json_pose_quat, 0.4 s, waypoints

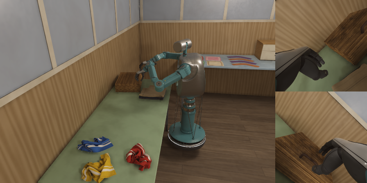R 572 -120 218, 37 5 -93, 92 11 38, 49, tips 15 15 124, 21 79 126, 4 79 126. L 554 176 203, 9 0 -100, -100 1 -9, 22, tips 15 -29 124, 21 -65 125, 4 -65 125. Base. Camera 113 2188 1040, 20 -88 -43, -98 -21 -3
{"right": {"position": [0.572, -0.120, 0.218], "rotation": [0.126, 0.652, 0.734, 0.143], "gripper": 0.049, "thumb": [0.015, 0.015, 0.124], "index": [0.021, 0.079, 0.126], "middle": [0.004, 0.079, 0.126]}, "left": {"position": [0.554, 0.176, 0.203], "rotation": [0.031, -0.704, 0.708, -0.032], "gripper": 0.022, "thumb": [0.015, -0.029, 0.124], "index": [0.021, -0.065, 0.125], "middle": [0.004, -0.065, 0.125]}, "base": [0.000, 0.000, 0.000]}

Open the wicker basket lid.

{"right": {"position": [0.579, -0.120, 0.210], "rotation": [0.132, 0.651, 0.732, 0.151], "gripper": 0.041, "thumb": [0.015, 0.020, 0.124], "index": [0.021, 0.074, 0.126], "middle": [0.004, 0.074, 0.126]}, "left": {"middle": [0.005, -0.066, 0.125]}}
